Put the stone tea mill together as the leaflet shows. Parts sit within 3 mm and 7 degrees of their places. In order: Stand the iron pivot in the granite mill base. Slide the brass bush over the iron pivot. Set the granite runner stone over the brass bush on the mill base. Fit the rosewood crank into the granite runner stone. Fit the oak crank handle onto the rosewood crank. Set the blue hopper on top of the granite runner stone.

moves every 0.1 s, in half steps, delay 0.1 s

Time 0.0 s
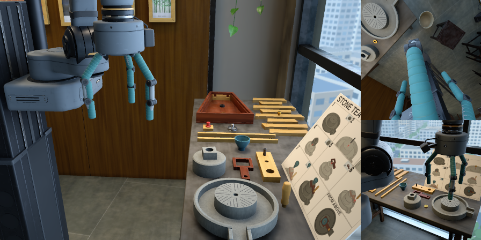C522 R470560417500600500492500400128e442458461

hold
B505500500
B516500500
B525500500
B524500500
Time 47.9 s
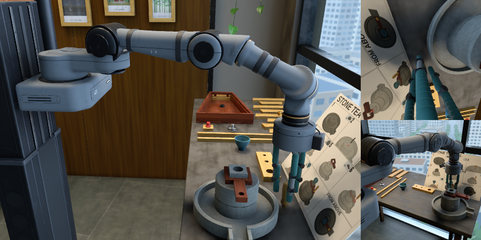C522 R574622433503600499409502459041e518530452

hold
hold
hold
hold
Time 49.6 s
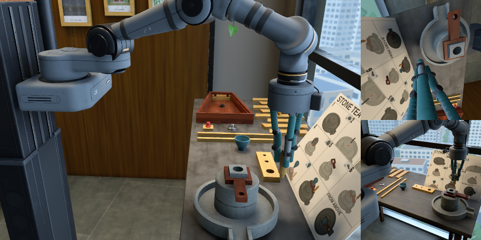C522 R564591425505600499409504459021e510500449

R428458444
R424472439
R421486438
R424496441500500500500e457474471
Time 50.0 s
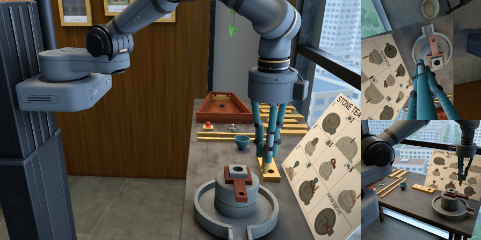C522 R550584413505600500409504459021e502491444

R436506449502500499500e467488474
R452512463
R469516475
R484514485
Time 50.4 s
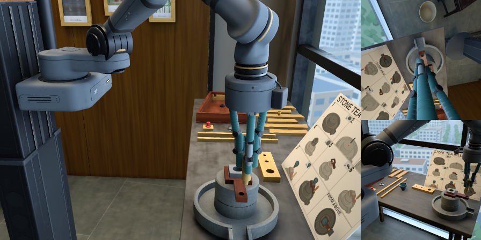C522 R538586403505600501409505459021e494487438

R494508496
hold
R500500500
hold
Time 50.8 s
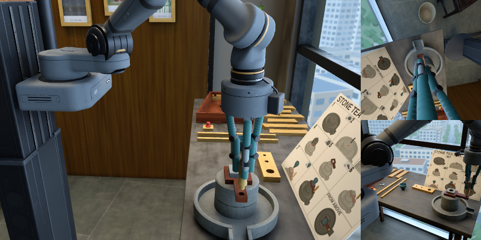C522 R536587402505600501409505459021e493488437

hold
R500504500
R500510500
R500512500
R502512499
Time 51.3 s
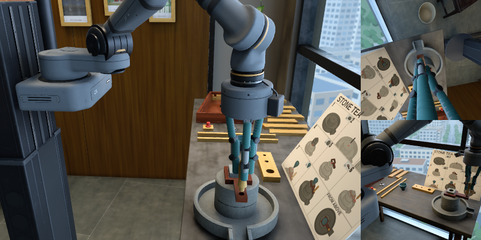C522 R536589402505600501409505459021e494488437

R500510500
R500510500
R500512500
R500512500
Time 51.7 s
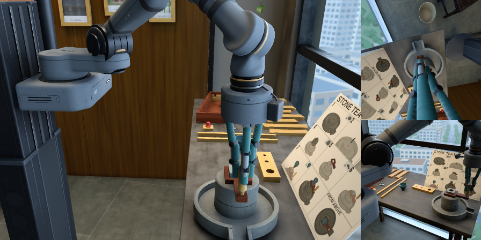C522 R536591402505600501409505459021e494489436

R500512500
R500510500
R500508500
R500504500
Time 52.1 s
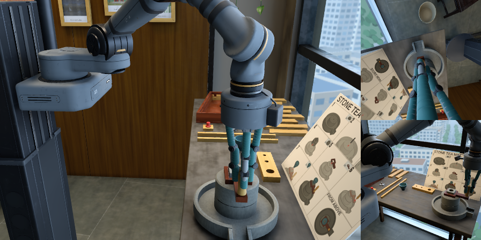C522 R536593402505600501409505459021e495491436

R500502500
hold
hold
R500500500500500500518
hold
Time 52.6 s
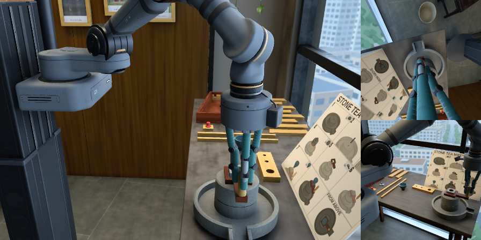C522 R536594402505600501409505459021e495491436

hold
hold
hold
hold
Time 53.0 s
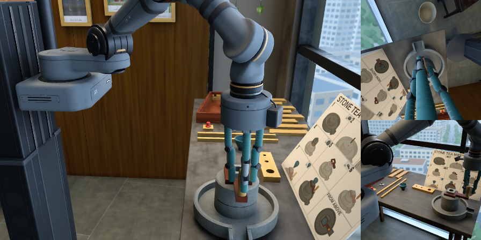C522 R536594402505600501409505459039e495491436

R500496500
R500490500
R498480501
R498468501
R497460499
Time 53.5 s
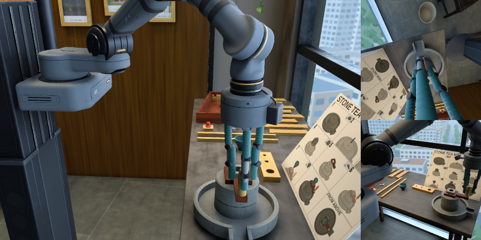C522 R536591402505600501409505459039e494490436

R497458499
R498458507
R504458522
R510468550500500500537
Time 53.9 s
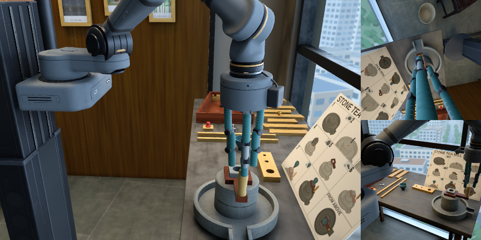C522 R536583402505600501409505459039e492485438

R514484578
R519498596499500503500
R521510601
R521518603
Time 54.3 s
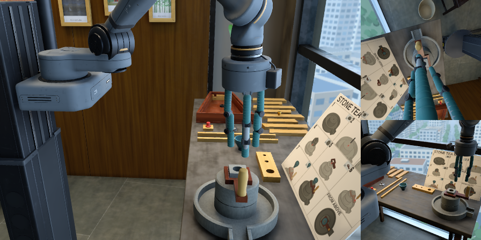C522 R539578417505600501409505459054e492480449

R521522601501500502500
R521524601
R520526599501500502500
R520528599
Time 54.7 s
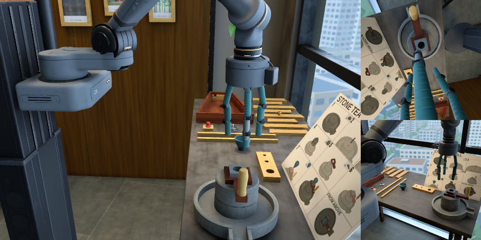C522 R543583439504600500409504459076e496478463

R520528599501500502500
R520530599
R520532599
R520534599
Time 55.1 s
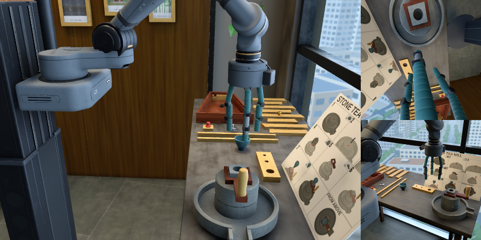C522 R547589460503600501409503459076e500480476

R519534597501500502500
R521534595
R521536597
R521538597
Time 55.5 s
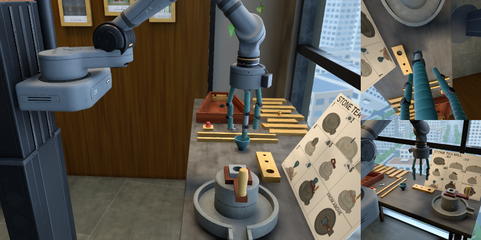C522 R551597482501600501409502460076e506485488

R521538597498500501500
R520540593
R520542593
R518540583
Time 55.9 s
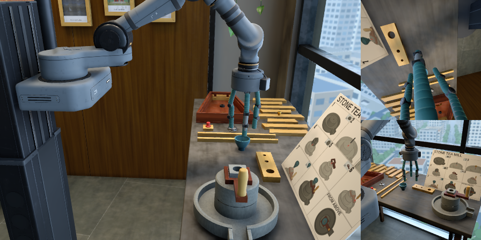C522 R556605503500600500408500460076e511492502

R515534569
R513526551502498499500
R509520531
R503512514500500500500
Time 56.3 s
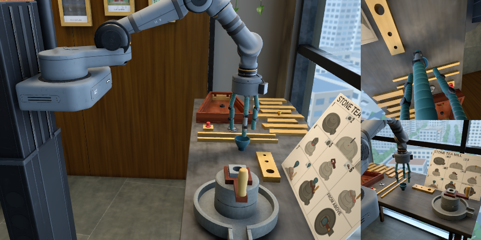C522 R559613518500600500409500459076e514501512

hold
R501500502
hold
hold
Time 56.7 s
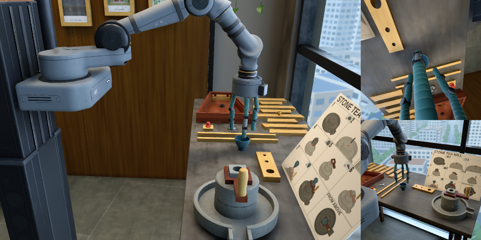C522 R559614520500600500409500459076e514502513

R499506498
R499514498
R501526497
R501534497
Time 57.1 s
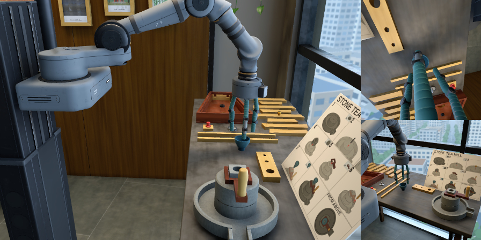C522 R559617520500600500409500459076e515504513

R499534498
R500526500
R502516499
R500510500
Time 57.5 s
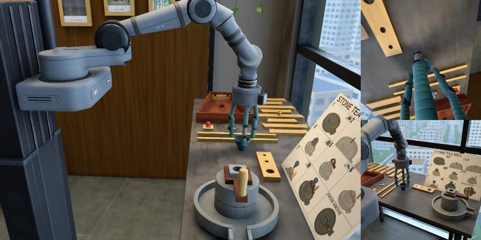C522 R559623519500600500409500459076e517509513

R500506500
hold
hold
R500500500500500500476
hold
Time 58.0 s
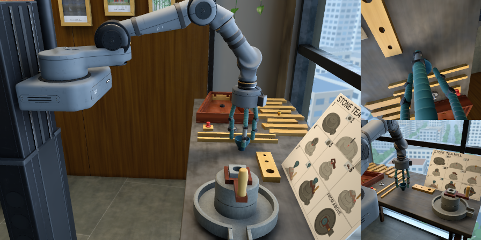C522 R559624519500600500409500459076e517509513

hold
hold
hold
hold
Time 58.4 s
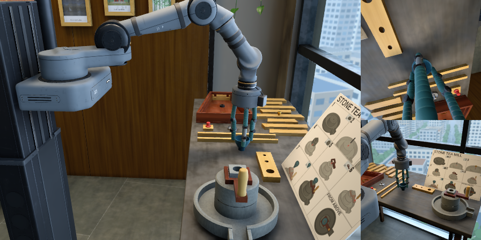C522 R559624519500600500409500459057e517509513

hold
hold
R500488500
R499474498
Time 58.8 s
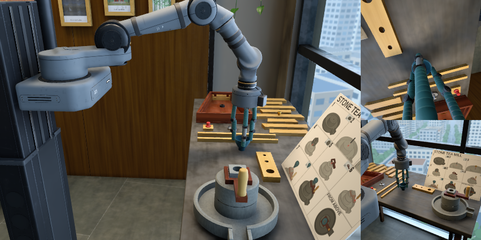C522 R559624519500600500409500459056e517509513

R496456489
R492444473
R489438448
R483438427
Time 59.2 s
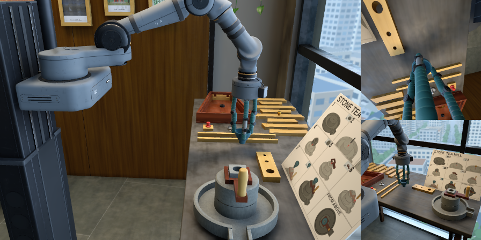C522 R558614516501600500409501459056e514502511

R479442414
R477448410501500502500
R478454406
R477460404
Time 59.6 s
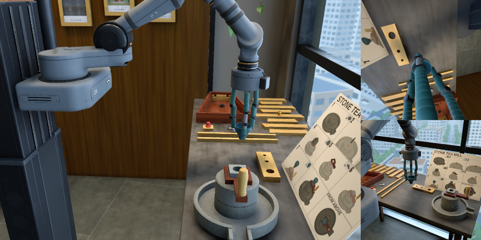C522 R554601497501600500409501459056e509490500

R479462403
R478464401
R476468402
R476470400
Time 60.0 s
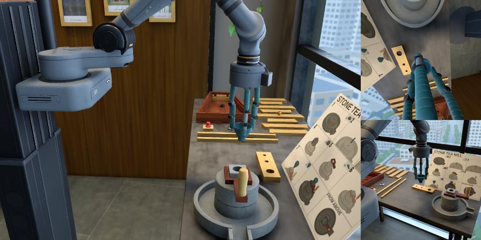C522 R549593473501600500409501459056e503482483

R476472402
R477474400
R477476400
R477478398
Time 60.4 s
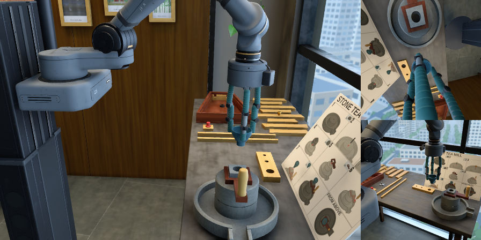C522 R545587454500600500409500459056e500479473

R477482400
R478488401
R481496415
R483504432
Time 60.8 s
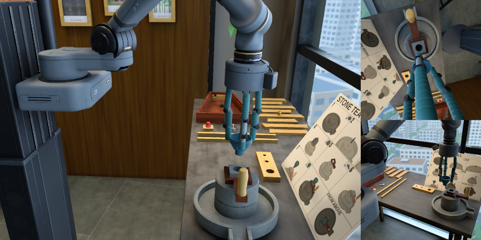C522 R540584433500600500409500459056e496479460

R490510457
R496512478
R499508492
hold
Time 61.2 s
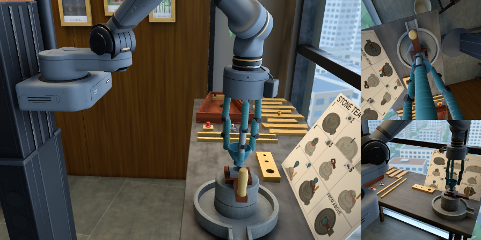C522 R538586424500600500409500459056e496481452

hold
R501500502
R501504502
R501510504
R501510502
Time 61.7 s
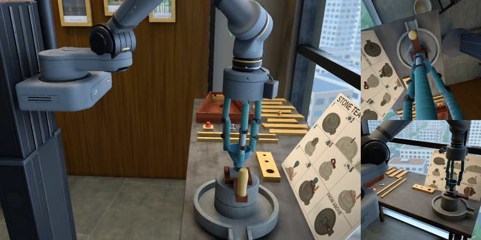C522 R538587425500600500409500459056e496482452

R500510500
R500510500
R500510500
R500510500
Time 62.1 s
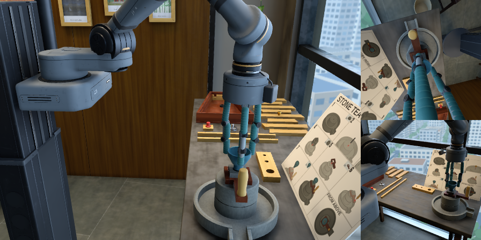C522 R538589425500600500409500459056e497483452

R500508500
R500508500
R500510500
R500510500
